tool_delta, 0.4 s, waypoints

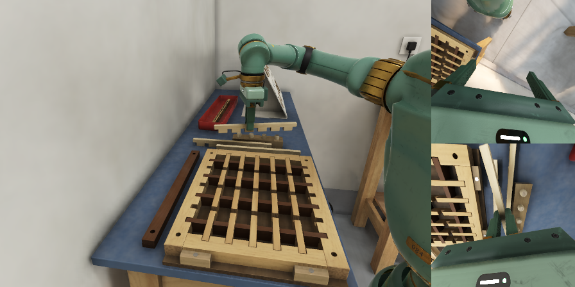R 102 282 744, 0 100 1, -9 -1 100, 11. L 263 139 166, 0 100 0, 18 0 -98, 110. Base. Camera 361, 0 42 91, 100 0 0

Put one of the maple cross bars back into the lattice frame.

R528358509501501525489 L500500501500500500500 B500500500
